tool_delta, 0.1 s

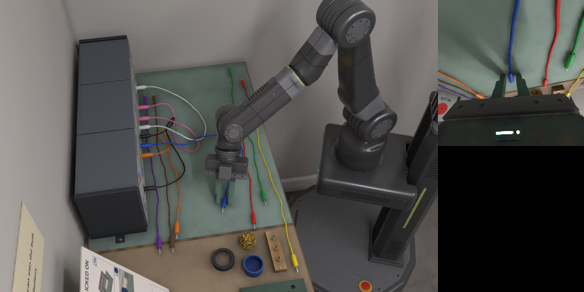R 4 1115 748, -7 87 -49, 99 0 -15, 21. Base. Camera 1130, -1 77 64, 100 1 0

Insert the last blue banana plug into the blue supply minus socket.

R500500500500500500479
